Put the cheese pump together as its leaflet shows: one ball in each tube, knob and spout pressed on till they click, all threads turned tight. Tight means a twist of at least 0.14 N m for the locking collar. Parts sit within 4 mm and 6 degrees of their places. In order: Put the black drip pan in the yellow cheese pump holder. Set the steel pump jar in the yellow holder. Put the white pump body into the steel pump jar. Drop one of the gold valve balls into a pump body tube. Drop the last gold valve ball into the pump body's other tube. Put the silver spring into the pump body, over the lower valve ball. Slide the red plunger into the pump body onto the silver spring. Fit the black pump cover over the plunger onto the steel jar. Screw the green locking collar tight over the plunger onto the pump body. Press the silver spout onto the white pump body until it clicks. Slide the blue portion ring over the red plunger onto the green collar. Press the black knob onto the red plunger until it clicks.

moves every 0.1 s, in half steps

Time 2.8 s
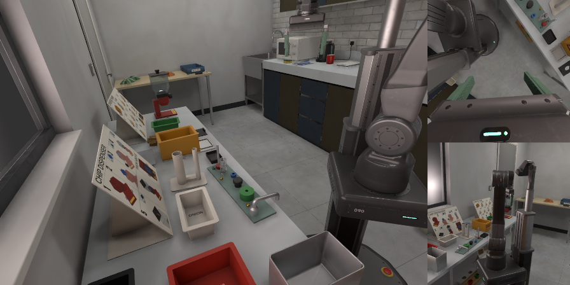C528 R578529468500600500405500531110e632471392

R501500498
B498497497
B493489488
B486477475
R496500503 B480466464
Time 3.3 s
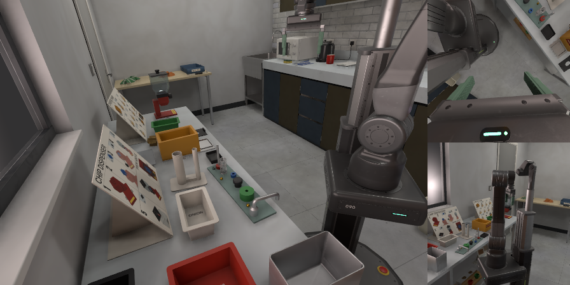C528 R576528475500600500407500536110e627471396

B474457454
B469451447
B466448443
B465447441
B466448442
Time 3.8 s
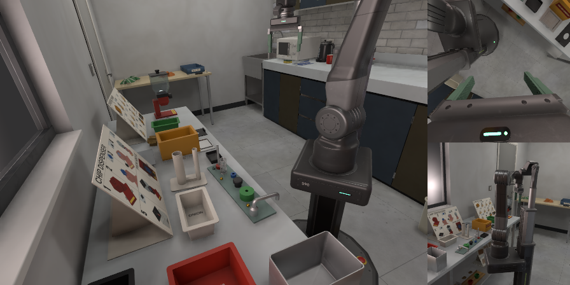C528 R570529511500600500416500554110e606471421

B469451446
B473457453
B479465462
B485475473
B492486485
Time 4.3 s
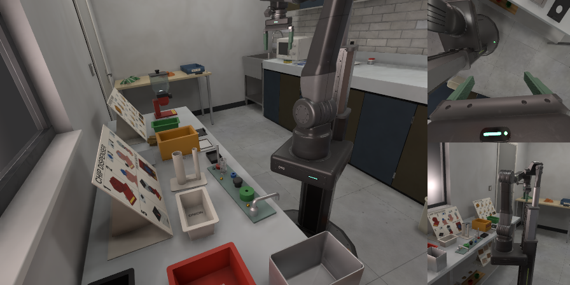C528 R571529535500600500424500565110e592471444

hold
hold
hold
hold
hold
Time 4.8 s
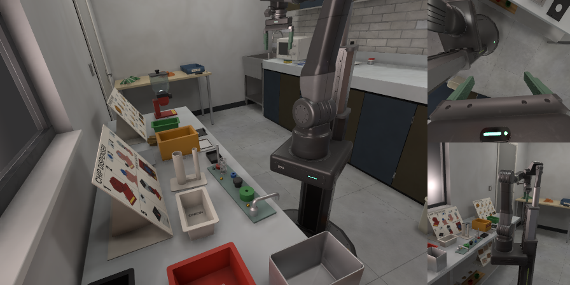C528 R571529536500600500424500565110e591471446

hold
hold
R489510490500502500500
R477524484500504500500
R460542473500506500500
R448558465500508500500
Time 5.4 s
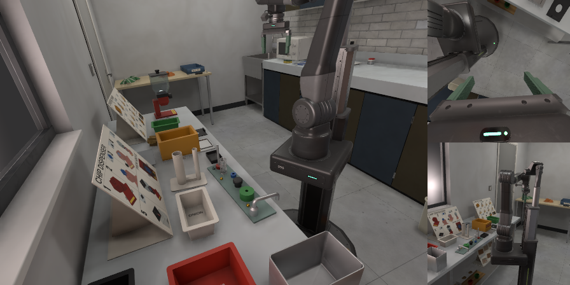C528 R567534533500600500426500567110e593471444

R440568459500510500500
R435572456502512501500
R433574455502512501500
R433574455499512502500
R435576456499512502500
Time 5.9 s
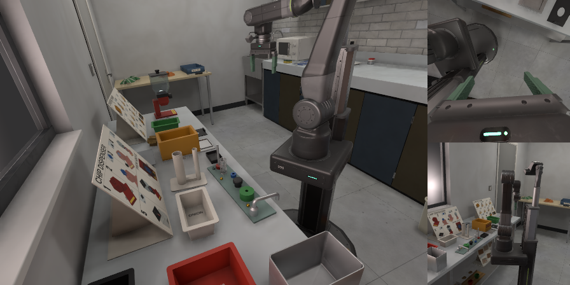C528 R550553522500600500433500575110e596471445

R435576456499512502500
R433574455499510502500
R432574457500510500500
R432576457502512501500
R433576455501512503500
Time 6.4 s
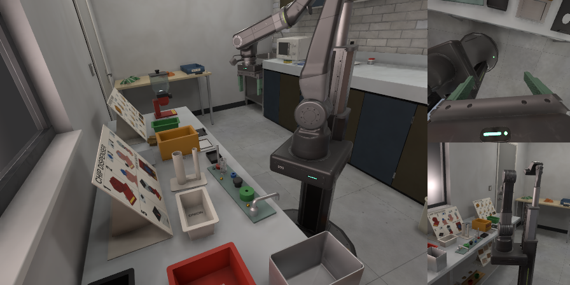C528 R532573511501600500442500581110e590471453

R435576456499512502500
R434576458499512502500
R432576457499512502500
R433574455499510502500
R432574457499510502500
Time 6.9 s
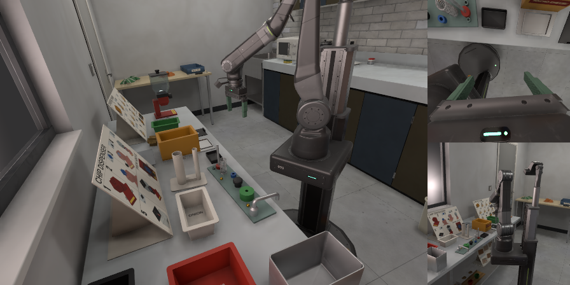C528 R517592500501600500450500587110e571472461

R434576458499512502500
R434576458499512502500
R433576455501512503500
R432576457501512503500
R436576459500510500500
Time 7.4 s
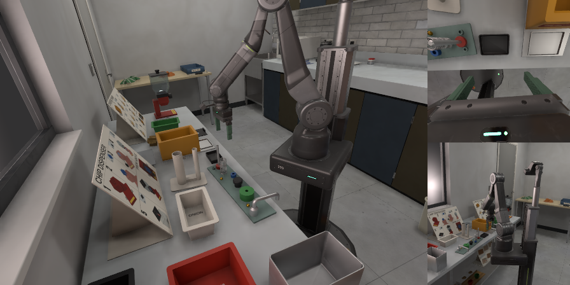C528 R497614488500600500460500592110e545480463

R445574466500508500500
R456570471499508502500
R475556483
R488540492499502502500
R498520499
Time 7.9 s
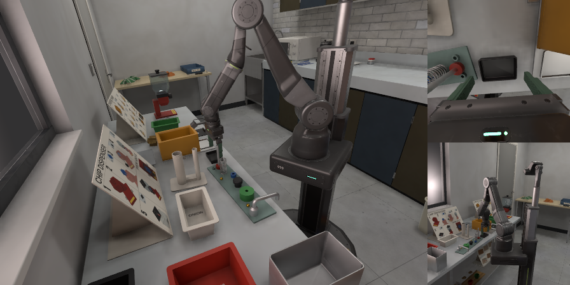C528 R487630482500600500465500594110e526490461

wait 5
R503498499
hold
R503498499
R503498499
hold
R503500499
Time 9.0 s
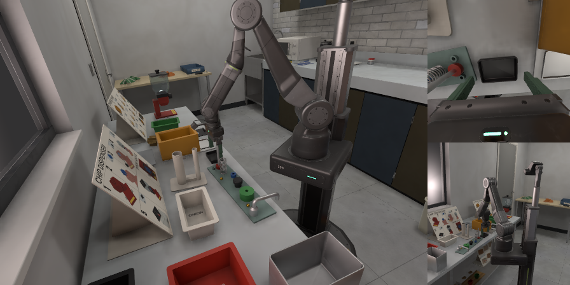C528 R488631482500600500465500594110e526490461

R503512499
R503524499
R503528499
R503524499
R503514499
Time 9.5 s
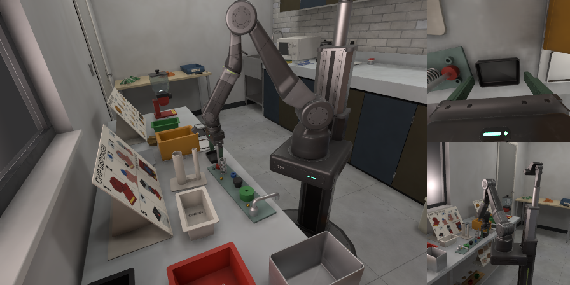C528 R488637482500600500465500594110e521494462

hold
hold
R502498501500500500460
R502498501500500500460
R501498498502500501460
R501500498
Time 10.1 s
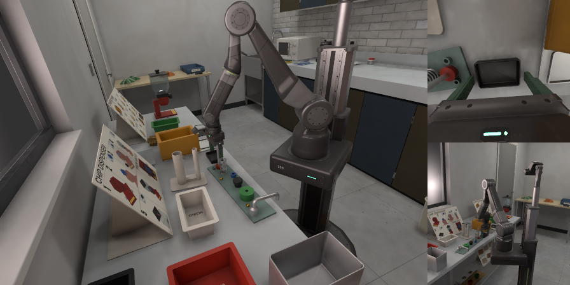C528 R488637482500600500466500594102e521494462

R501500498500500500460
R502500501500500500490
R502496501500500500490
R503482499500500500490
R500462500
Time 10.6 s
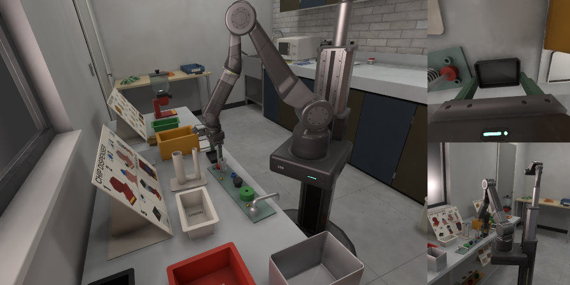C528 R488636482500600500466500594089e522493462

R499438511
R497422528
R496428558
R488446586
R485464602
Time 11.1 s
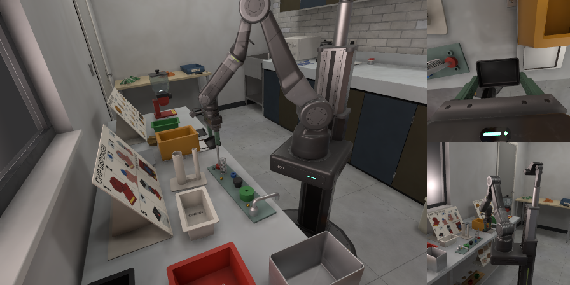C528 R487620490500600500466500594089e534486466

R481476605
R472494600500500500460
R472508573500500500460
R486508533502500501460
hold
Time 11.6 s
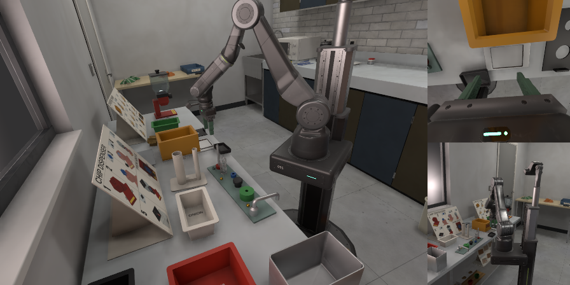C528 R480618514500600499466501594079e530490478

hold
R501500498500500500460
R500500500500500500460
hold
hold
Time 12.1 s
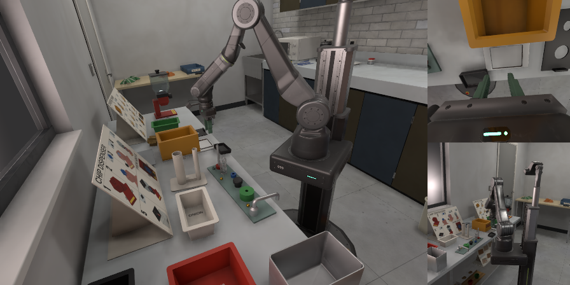C528 R480618514500600500466500594036e530490477

hold
hold
hold
R515502487499498502540
R532508476497498505540
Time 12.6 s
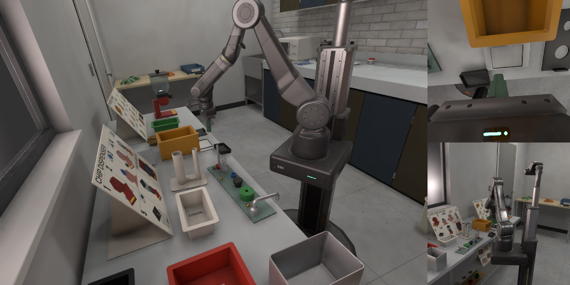C528 R481618514499600500465500594000e531489477

R554514460496496512540
R568520449496494513540
R570530445496494513540
R562540453495494511540
R540542469496496507540
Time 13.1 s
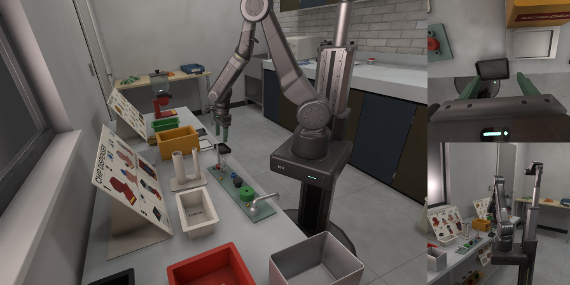C528 R497625502489599495461500592088e537485474

R518534487498498504522
R505520494
hold
hold
hold
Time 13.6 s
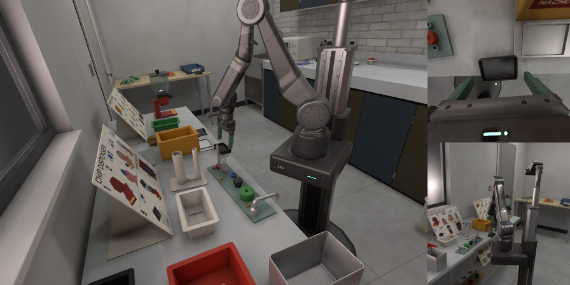C528 R499630500487599494460500592110e534487475

R498514499
R496528498
R496534498501498498500
R497528496
R499516497500500500500
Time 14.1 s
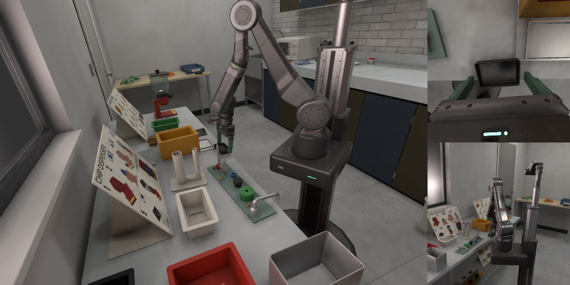C528 R498637499488599495459500591110e528491477

hold
hold
hold
R501498498500500500460
R501498498500500500460
R501500498500500500460
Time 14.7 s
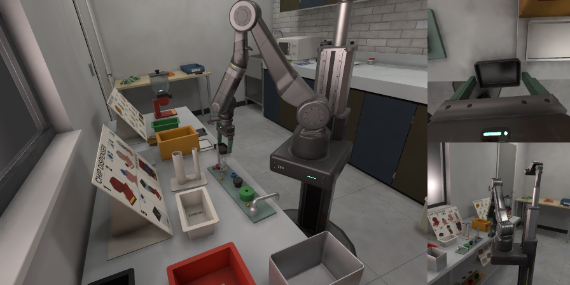C528 R498637500488599494459500591092e527492477

R503500499500500500460
R503500499500500500490
R501500498500500500490
R499492497500500500490
R496478498
R487466504
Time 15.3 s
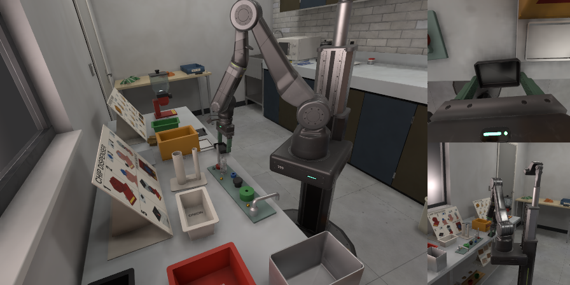C528 R498635499488599494459500591089e529490477

R473462513502502496500
R459468529503504495500
R451482540502504492500
R446492549503504490500
R446496551504504491500
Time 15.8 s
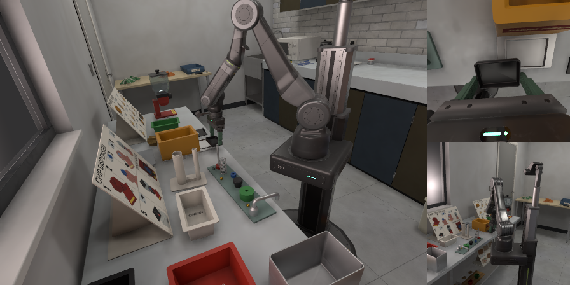C528 R488629506493600496461501592089e528491478

R448498550504504493500
R450500547504504493500
R458506539504504493500
R474512525
R489512513501502498500
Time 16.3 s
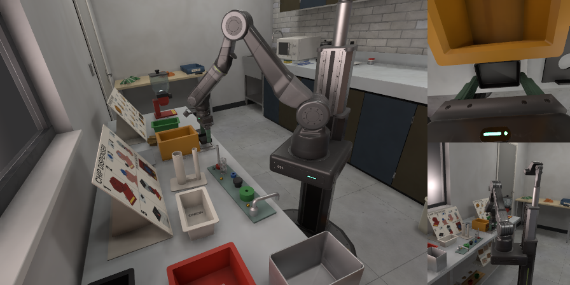C528 R475630519500600499465501594089e520499483

hold
hold
hold
hold
R499508497
R499518497
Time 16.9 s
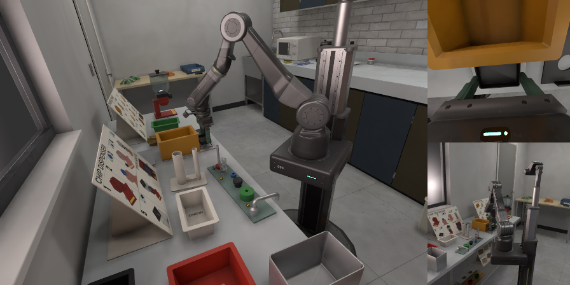C528 R474631519501600499465501594089e519500483

R501522498
R501518498
R503512499
R501506498500500500515
hold
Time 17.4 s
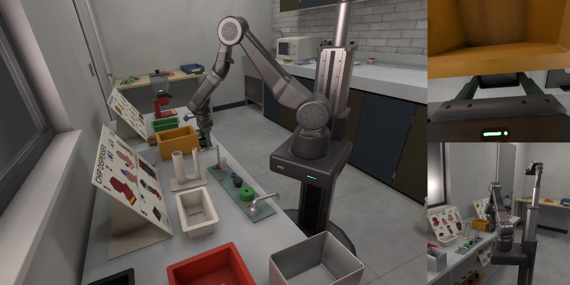C528 R474636519501600499465501594089e517502484

hold
hold
hold
hold
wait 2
R503480499
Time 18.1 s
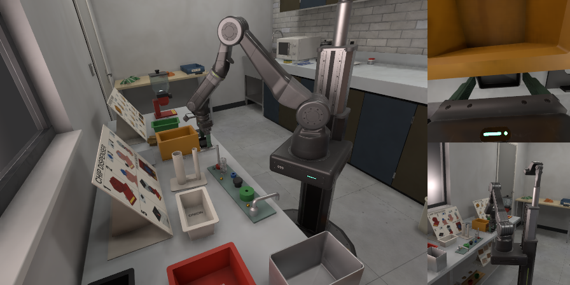C528 R474636519501600499465501594104e516503484

R506460496
R525442486
R547434472
R568432458
R577438444500500500506
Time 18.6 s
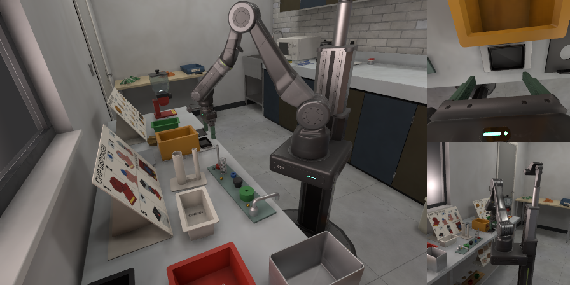C528 R483621514500600499465501594104e529491478

R571450428
R560462411
R547476401
R537484394
R531490388
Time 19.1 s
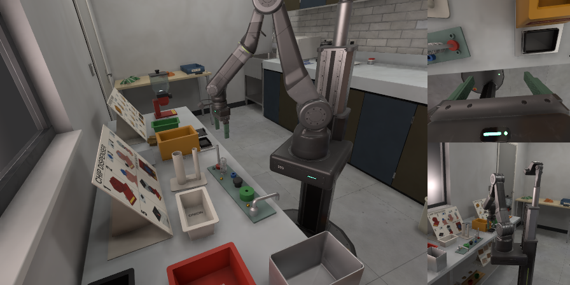C528 R498612491500600499465501594110e546479464

R528492386
R526494385
R525494387
R526494385
R528494386
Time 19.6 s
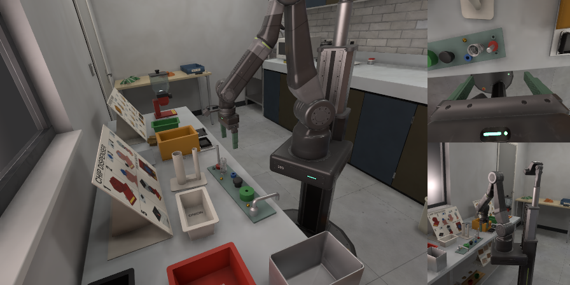C528 R505610462500600500465500594110e556475451

R528494386
R526494385
R526494385
R526494385
R526494385
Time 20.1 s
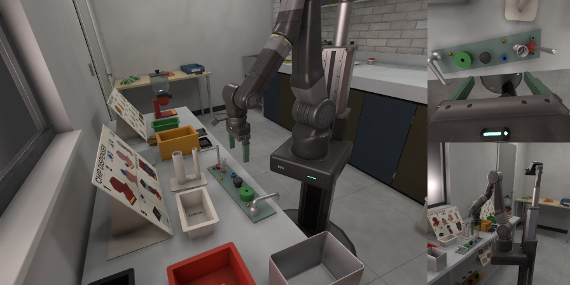C528 R512609432500600500465500594110e564474442

R526494385
R526494385
R526494385
R526494385500500500500
R526494385
